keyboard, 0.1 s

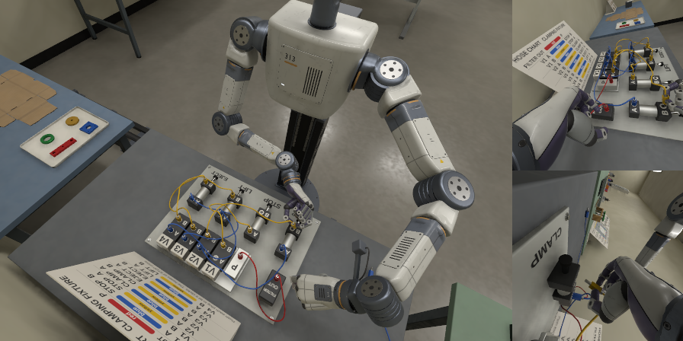R 149 807 337, -41 32 -85, 86 -17 -48, 3, tips 20 33 107, 19 57 108, 7 45 63, -10 44 56, -22 42 51. L 158 747 165, 0 94 34, 100 0 2, 21, tips 15 -22 124, 15 -72 126, 6 -44 74, -10 -40 67, -22 -39 60. Base. Camera 897, 3 82 57, 100 -3 0

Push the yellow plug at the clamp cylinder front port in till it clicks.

R> f2 s1 l2 x3 L> x1
